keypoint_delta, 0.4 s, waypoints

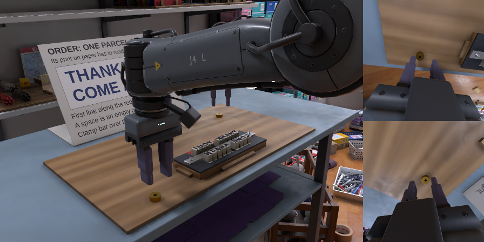R 116 314 1026, 0 100 0, -100 0 5, 34. L -57 314 571, 0 100 0, 77 0 64, 34. Base. Camera 1177, -1 34 94, 100 3 0

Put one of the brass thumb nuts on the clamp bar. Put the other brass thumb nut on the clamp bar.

R498506510499500503499500499 L497506493495501502500501496 B500500500
